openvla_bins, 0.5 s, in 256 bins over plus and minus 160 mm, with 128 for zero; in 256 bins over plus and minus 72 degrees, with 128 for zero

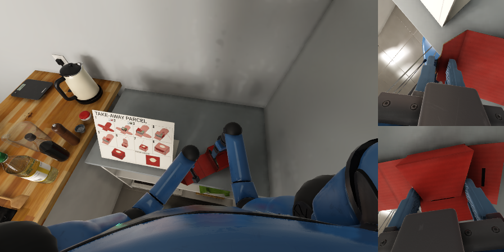R 173 145 891, -8 56 82, 90 -32 30, 76. L -54 255 846, -27 62 73, 86 -18 47, 22. Base. Camera 1753, 0 -53 -85

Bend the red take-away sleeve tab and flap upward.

128 128 128 128 128 128 181 143 128 142 132 135 123 59 128 128 128
